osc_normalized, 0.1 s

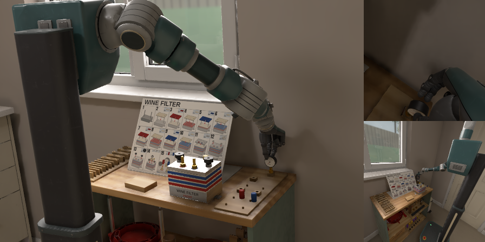R 632 -350 92, -1 0 -100, 98 -18 -1, 26, tips 15 26 124, 24 68 125, 6 68 125, -10 40 66, -21 39 59. Base. Camera -971 -699 701, 89 38 -27, 37 -93 -7

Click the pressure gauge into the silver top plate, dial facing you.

[0.000, 0.000, 0.000, 0.000, 0.000, 0.000, 0.45, 0.000, 0.000, 0.000, 0.000, 0.000, 0.000, 0.000, 0.000, 0.000, 0.000, 0.000, 0.000, 0.000, 0.000, 0.000, 0.000, 0.000, 0.000]
